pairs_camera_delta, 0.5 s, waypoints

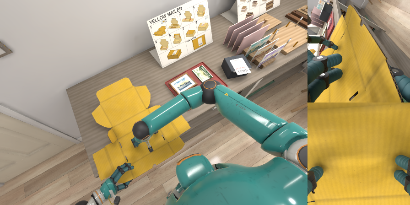R -43 186 804, 2 34 94, -88 46 -15, 100, tips 0 -59 146, 12 58 146, -12 58 147. L -109 326 718, 72 -40 57, 11 87 47, 49, tips 0 36 146, 12 -31 146, -12 -31 147. Base. Camera 1609, -11 -47 -88

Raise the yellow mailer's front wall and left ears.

R: position x=+4 y=+3 z=+9 rotation rx=+1.2 ry=+1.9 rz=-0.9 grip=-15 thumb thumb_x=+0 thumb_y=+0 thumb_z=+0 index index_x=+0 index_y=-8 index_z=+2 middle middle_x=+0 middle_y=+0 middle_z=+0 | L: position x=-32 y=-37 z=+3 rotation rx=-39.4 ry=+22.6 rz=-30.6 grip=-15 thumb thumb_x=+0 thumb_y=-7 thumb_z=-1 index index_x=+0 index_y=+0 index_z=+0 middle middle_x=+0 middle_y=+0 middle_z=+1 | base forward=+0 left=+0 turn_left=+0.0
